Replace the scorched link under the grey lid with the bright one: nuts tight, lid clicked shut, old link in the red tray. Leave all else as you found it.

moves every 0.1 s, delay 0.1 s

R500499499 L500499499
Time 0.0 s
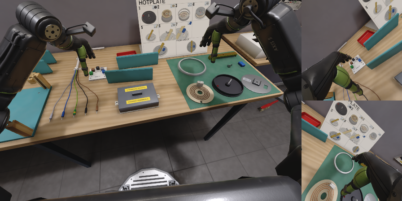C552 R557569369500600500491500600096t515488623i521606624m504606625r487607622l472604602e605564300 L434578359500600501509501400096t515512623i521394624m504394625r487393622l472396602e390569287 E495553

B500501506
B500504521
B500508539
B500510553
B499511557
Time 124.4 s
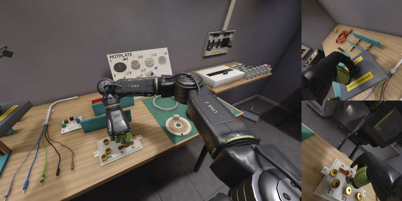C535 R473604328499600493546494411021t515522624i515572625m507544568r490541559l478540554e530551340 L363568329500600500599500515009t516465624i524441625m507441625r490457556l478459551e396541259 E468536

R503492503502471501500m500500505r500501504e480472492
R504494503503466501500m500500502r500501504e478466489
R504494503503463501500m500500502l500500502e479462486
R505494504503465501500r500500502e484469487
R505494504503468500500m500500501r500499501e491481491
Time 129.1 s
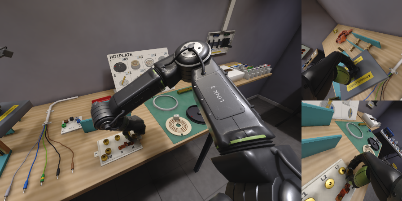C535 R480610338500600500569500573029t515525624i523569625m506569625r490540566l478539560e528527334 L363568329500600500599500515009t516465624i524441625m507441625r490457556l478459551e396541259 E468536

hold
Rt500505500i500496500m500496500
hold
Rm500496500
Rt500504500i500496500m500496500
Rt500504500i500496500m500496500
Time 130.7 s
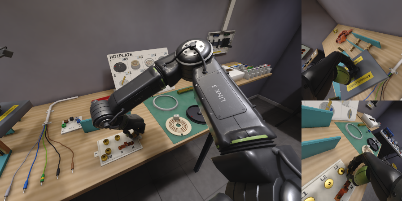C535 R480607338500600500569500573014t516533624i524562625m505562625r490540561l479539555e528526333 L363568329500600500599500515009t516465624i524441625m507441625r490457556l478459551e396541259 E468536

R500489497500487500500e508491497
R500495495500475500500r500501498l500501498e513492498
R499498493500464501500e520494500
R499499491500457501500
R499499491500454501500r499501498l500501499
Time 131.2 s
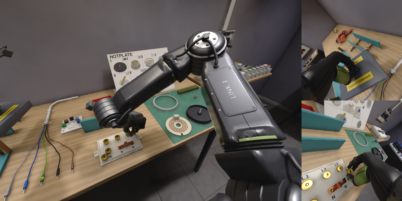C535 R479602337500600500540500592014t516533624i524562625m506562625r490541558l479540553e535521332 L363567329500600500599500516009t516465624i524441625m507441625r490457556l478459551e396541259 E468536

R499500490500453500500
R498499490500454500500e542505500
R498499491500456500500r500502499l500501499e542507498
R499499492500463501500e538512499
R499500494500473501500e530519502
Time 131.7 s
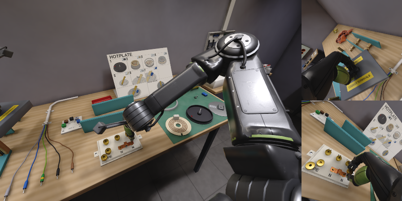C535 R478603332500600500458500591014t516533624i524562625m506562625r490542556l478541551e555523333 L363567329500600500599500516009t516465624i524441625m507441625r490457556l478459551e396541259 E468536

R500505497500485500500e515517503
R500510498e504513504
R500507499e499507503
Re499502501
R500499499
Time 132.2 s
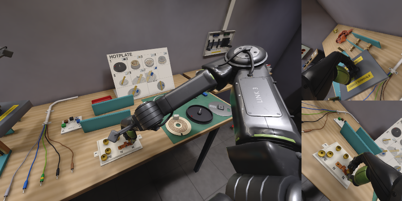C535 R478606330500600500436500577014t516533624i524562625m506562625r490543556l478542551e562530334 L363567329500600500599500516009t516465624i524441625m507441625r490457556l478459551e396541259 E468536

hold
hold
R501500499
R501502498
R501504498
R500504498
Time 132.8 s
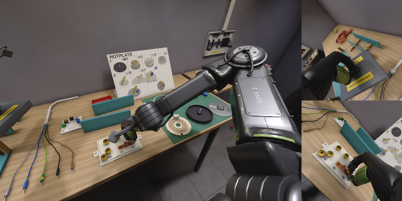C535 R478606330500600500436500577014t516533624i524562625m506562625r490543556l478542551e562530334 L363567329500600500599500516009t516465624i524441625m507441625r490457556l478459551e396541259 E468536

R500503499
R500502499500502500500
R500501499500517500500
R500501499500533500500
R499500499500541500500e452493504
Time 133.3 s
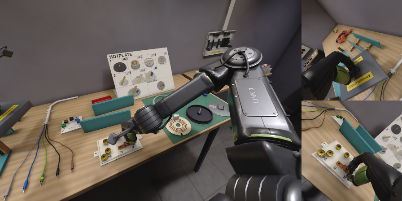C535 R478608330500600500444500583014t515533624i524562625m506562625r490543556l478542551e559531335 L363567329500600500599500516009t516465624i524441625m507441625r490457556l478459551e396541260 E468536

R499500499500543499500
R499500499500544499500
R499500499500540499500
R500500499500525500500
R500500499500510500500
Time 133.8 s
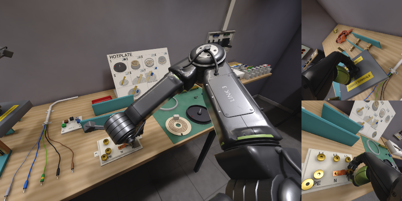C535 R478608330500600500515500599014t514532624i524561625m506562625r490543556l478542551e536530336 L363568329500600500599500516009t516465624i524441625m507441625r490457556l478459551e396541260 E468536

hold
Ri497490496
Rt503515495i498493497m500493497
R500499500t501505499i500497499m500498499
R501498500t500499500i501501500m500501500
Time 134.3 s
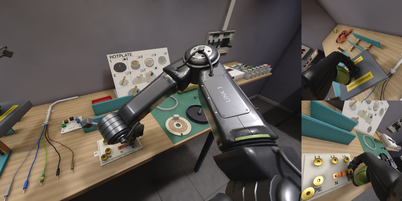C535 R477608330500600500524500597015t514532624i523561625m506562625r490543556l478542551e534530336 L363567329500600500599500516009t516465624i524441625m507441625r490457556l478459551e396541259 E468536

Rt500497500i501503500m500503500
R500498500t500496499i500505500m500505500
R500495500t500495500i500506500m500507500r500498504l500498504
R501492499m500504500r500499504l500499503
R501490499t501497501r500498507l501498506
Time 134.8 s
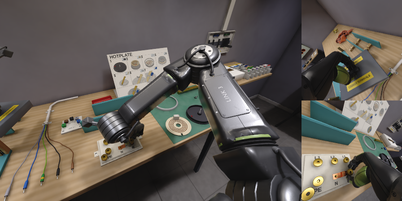C535 R477607331500600500524500597025t514527624i524566625m506567625r490542556l478541551e535529336 L363567329500600500599500516009t516465624i524441625m507441625r490457556l478459551e396541259 E468536

R501491499i499501500l501500503
R500494499r500500504l500500503
Rr500500502l500500502 Lt502483494i498509497m499511495
Rr500500502
R501499500
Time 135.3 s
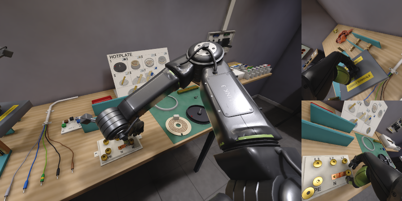C535 R477604331500600500524500597030t515524625i523569625m506569625r490541564l478540557e535528335 L363567329500600500599500516009t516465624i524441625m507441625r490457556l478459551e396541259 E468536

R501499500500497500500t500507500i500495501m500495501r500499502l501499502
R501499499500482500500t500513500i500489501m500489501
R501499499500466500500i500489500m501489500r500500501
R502499499500459501500t501506499i500496499m500497499e542501500
R502499499500457501500t502519493i499490496m500491495r500500498l500500498
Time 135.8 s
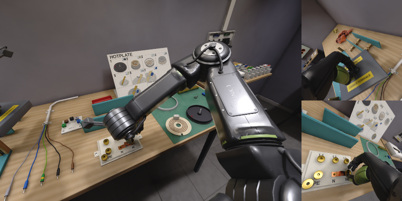C535 R478604331500600500499500600011t515534625i524560626m506560626r490540566l479539560e542528336 L363568329500600500599500515009t516465624i524441625m506442625r490457556l478459551e396541259 E468536

R502499499500457501500t501507498i499495499m500496499r500500499l500500499
R502499499500457500500t502518493i498489497m499490496r500500497l500500498
R502499499500456500500t502516493i498490497m499492497r500500497l501500497e544510491
R501499499500457501500t499492503i501503501m500504502r500500501l500500501
R501499499500461501500i501503501m501504503
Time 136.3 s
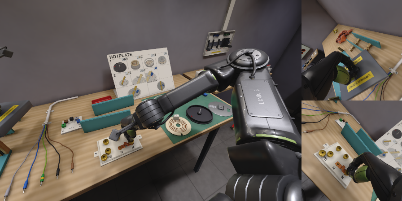C535 R478604330501600499427501569000t516546621i523554624m505552622r490540564l479539558e566532333 L363567329500600500599500516009t516465624i524441625m506442625r490457556l478459551e396541259 E468536

R500499499500464500500r500500502l500500502
R500501499500472500500r500500501l500500501
R499505499500486501500
R500507498500503500500e500509503
R501506498500520499500e498517506
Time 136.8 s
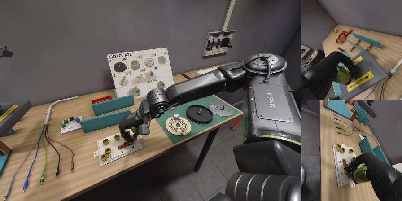C535 R478605331500600500402500521004t515537625i524556625m506556625r490540566l478539559e574534331 L363567329500600500599500516009t516465624i524441625m506442625r490457556l478459551e396541259 E468536

R502505498500532499500m500502501e491519508
R502505498500539499500i500503501 Lt500482494m499509496
R501505498499545499500
R500505499499551499500
R500505499500556499500i501503501
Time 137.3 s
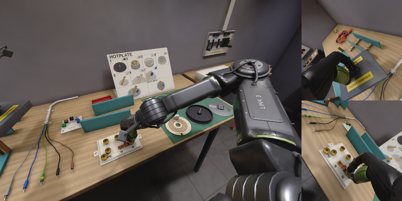C535 R478605331499600500429500571004t515537625i523555625m506556625r490540566l478539560e567539335 L363567329500600500599500515009t515465624i524441625m506442625r490457556l478459551e396541260 E468536

R500505498500560499500i501504502e430495509
R500505498500561498500e430496503
R500505498500561498500i501505502m500502502e435484494
R500506498500561499500i501506502e443477487
R500506499500562499500i501507502e452481485
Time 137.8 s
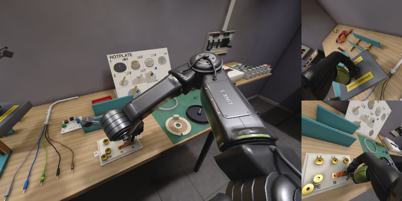C535 R477605331499600500527500596004t515537625i523554625m506557625r490540566l478539560e536534338 L363568329500600500599500516009t515465624i524441625m506442625r490457556l478459551e396541260 E468536

R500505499500561499500e466498491
R500506499500562500500i502507502e479517500
R501506500500561500500
R501506500500561500500
R501506500500561500500
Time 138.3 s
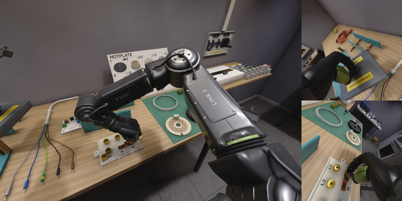C535 R477605331500600500599500517005t515537625i524556625m506558626r490540566l478539560e521532334 L363567329500600500599500516009t515465624i524441625m506442625r490457556l478459551e396541260 E468536

R501506500500561500500m500500501
R501507500500562500500e519511508
R502507500500561500500e527507508
R502507500501561499500m500500501
R502506499501560499500
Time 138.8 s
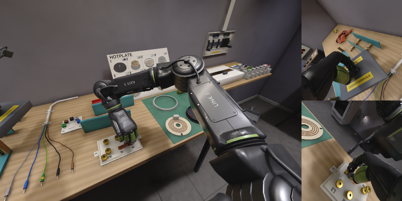C535 R477606332500600500559500419005t515537625i524557625m506557626r490540566l478539560e529537338 L363568329500600500599500515009t515465624i524441625m506442625r490457556l478459551e396541260 E468536

R501502499500542499500
R501498499500518500500m500501500
R501497499
R500497499501499500500i499498499
R500498498501480500500i499496499
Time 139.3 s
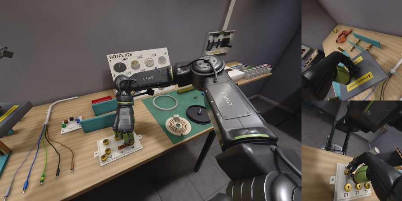C535 R478605331500600500503500400008t515537625i525561627m506557626r490540566l478539560e542538339 L363568329500600500599500516009t515465624i524441625m506442625r490457556l478459551e396541259 E468536

R500498498500456500500i499496499
R499499498500442500500e456500495
R499499498500440500500
R500499498501440500500
R500499497501439500500e476492492
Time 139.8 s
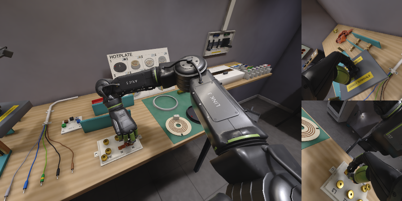C535 R478605331499600500571500429006t515537625i524557626m506557626r490540566l478539560e528537337 L363568329500600500599500516009t515465624i524441625m506442625r490457556l478459551e396541259 E468536

R501498498501439500500
R501498498500440500500
R501499498500440500500e500488496
R501499498500440500500
R501499499500440500500
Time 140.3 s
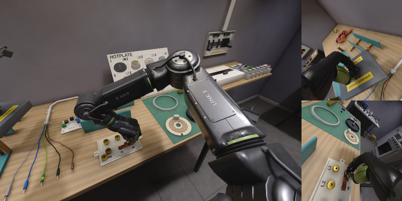C535 R477605331500600500594500533006t515537625i524557626m506557626r490540566l478539560e522532334 L363567329500600500599500516009t515465624i524441625m506442625r490457556l478459551e396541259 E468536

R501499499500440500500
R502499499500440500500e536491503
R502499499500440501500
R502499499500439501500
R502499499500440501500e564506500
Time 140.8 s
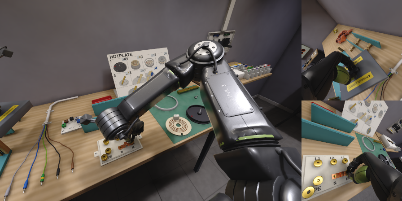C535 R478604330500600500512500599006t515537625i524557626m506557626r490540566l478539560e538527335 L363567329500600500599500516009t515465624i524441625m506442625r490457556l478459551e396541259 E468536

R502499499500444501500
R502499499500447501500
R502499501500453501500
R501499501500460501500e532506490
R500499501500465500500
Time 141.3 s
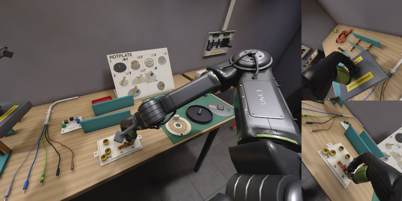C535 R478605330500600500422500562006t515537625i524557626m506557626r490540566l478539560e568533333 L363568329500600500599500516009t515465624i524441625m506442625r490457556l478459551e396541259 E468536

R500499501500467500500
R500498501500478501500
R500499500500491501500
hold
hold
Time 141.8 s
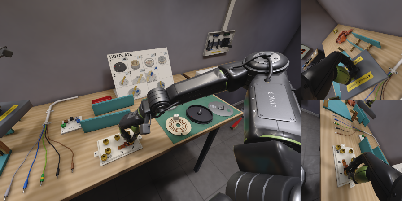C535 R478604330500600500402500521006t515537625i524557626m506557626r490540566l478539560e575533330 L363567329500600500599500515009t515465624i524441625m506442625r490457556l478459551e396541259 E468536

R500504499
R500508498500503500500e498509504
R500506498500515499500e498516506
R502505498499528499500m500501501e495521507
R502505498499535499500e489524510
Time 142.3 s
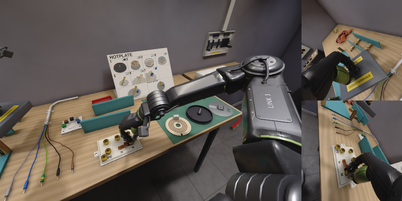C535 R478606331499600500404499529005t514537625i524557626m506556624r490540566l478539560e574536332 L363568329500600500599500516009t515465624i524441625m506442625r490457556l478459551e396541260 E468536

R501505498500540499500
R500505498500547499500m500501502
R500504498499554499500t501500499i500499499
R500504498499558499500t501501499
R500505498500560499500e431499506
